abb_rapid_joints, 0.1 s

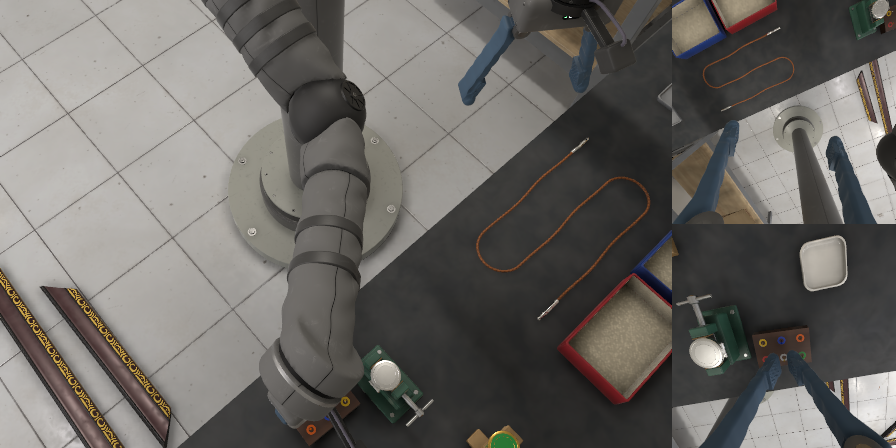R joints 59 -9 50 68 2 -133 3, 619 -409 59, -1 0 -100, 7 -100 0, 10. L joints 99 15 -82 92 143 -124 94, 492 -6 290, 0 0 -100, -47 -88 0, 124. Camera 715 -454 880, -32 24 -92, 59 81 1
T_ROB_R: MoveAbsJ [58.8,-9.1,50.4,68.2,1.5,-133.2,2.9], vmax, fine, tool0;
T_ROB_R: g_MoveTo 10.3;
T_ROB_L: MoveAbsJ [99.1,15.3,-82.1,92.4,142.6,-124.0,93.5], vmax, fine, tool0;
T_ROB_L: g_MoveTo 124.0;

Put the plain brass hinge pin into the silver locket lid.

T_ROB_R: MoveAbsJ [58.3,-9.0,50.2,67.9,1.6,-132.5,2.7], vmax, fine, tool0;
T_ROB_R: g_MoveTo 9.7;
